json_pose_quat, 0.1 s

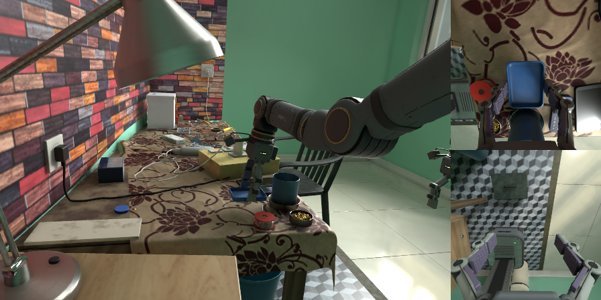R 532 -216 25, 0 0 -100, 0 -100 0, 106. L 626 353 51, 0 18 -98, 100 0 0, 69. Camera -125 574 381, 94 -19 -27, -18 -98 5
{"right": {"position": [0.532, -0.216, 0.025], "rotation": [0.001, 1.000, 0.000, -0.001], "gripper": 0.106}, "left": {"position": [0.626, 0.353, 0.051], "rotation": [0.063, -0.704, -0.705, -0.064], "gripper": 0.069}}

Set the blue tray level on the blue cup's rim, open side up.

{"left": {"position": [0.625, 0.349, 0.103], "rotation": [0.063, -0.704, -0.705, -0.060], "gripper": 0.063}}
